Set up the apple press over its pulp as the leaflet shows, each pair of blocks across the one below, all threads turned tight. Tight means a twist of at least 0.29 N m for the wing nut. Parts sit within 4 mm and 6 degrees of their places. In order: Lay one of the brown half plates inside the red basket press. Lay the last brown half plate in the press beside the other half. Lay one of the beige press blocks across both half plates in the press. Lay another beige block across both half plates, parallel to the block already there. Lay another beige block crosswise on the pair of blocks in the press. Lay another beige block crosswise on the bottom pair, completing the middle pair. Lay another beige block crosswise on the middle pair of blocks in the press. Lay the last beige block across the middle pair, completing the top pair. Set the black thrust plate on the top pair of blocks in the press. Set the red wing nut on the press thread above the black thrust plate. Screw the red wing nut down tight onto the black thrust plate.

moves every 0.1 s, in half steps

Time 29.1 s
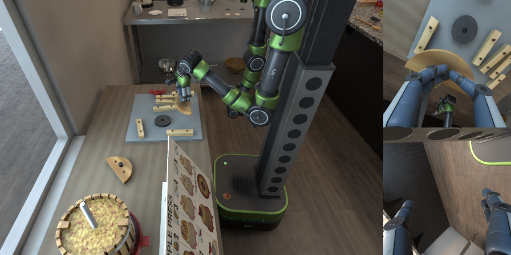C542 R619757552576564508435575512126t500425646i512574647m488574647e585651552 L490670490499600501451498587004t500511644i512492645m488487647e571651442

L451412356495456503500
L451416356495450503500
L450418353495448503500
L449420351495448503500
L449420351495448503500
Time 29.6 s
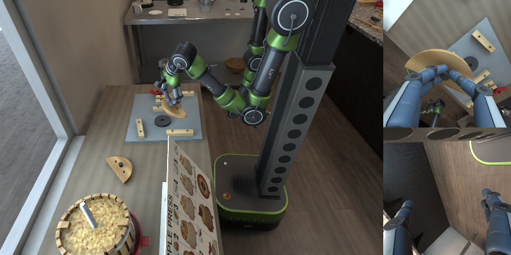C542 R619757552576564508435575512126t500425646i512574647m488574647e585651552 L479650456497600498423498564004t500511644i512492645m488487647e560650442

L449422349495448503500
L450426347495448503500
L450430345493448502500
L451436343493448502500
L453440342493448502500
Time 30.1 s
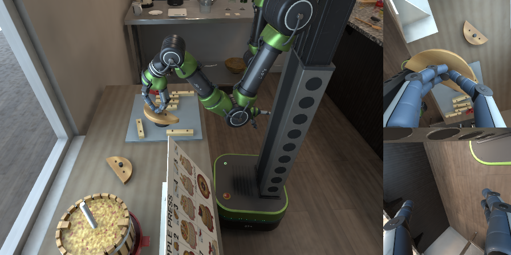C542 R619757552576564508435575512126t500425646i512574647m488574647e585651552 L468636424496600494405498532004t500511644i512492645m488487647e542645434

L455452338494448500500
L456462334494448500500
L456470332496450501500
L457472330495456503500
L457472330495464503500t500480490m500522489
